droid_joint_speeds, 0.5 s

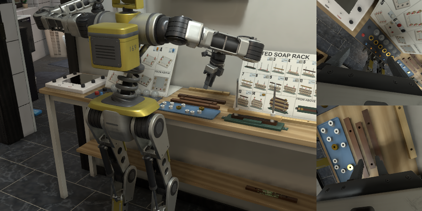R joints 59 55 -76 104 -98 67 -39, 425 -189 99, 4 33 -94, 99 -12 0, 35. L joints 109 88 -90 120 -80 106 -117, 320 380 315, 0 0 -100, 48 -88 0, 110. Torso joints 459. Base. Camera -1189 -851 670, 80 47 -36, 50 -87 -4

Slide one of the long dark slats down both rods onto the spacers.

[0.10, -0.55, -0.13, -0.48, -0.17, 0.19, -0.07, 0.68, 0.00, 0.00, 0.00, 0.00, 0.00, 0.00, 0.00, 0.00, 0.000, 0.000, 0.000, 0.000]
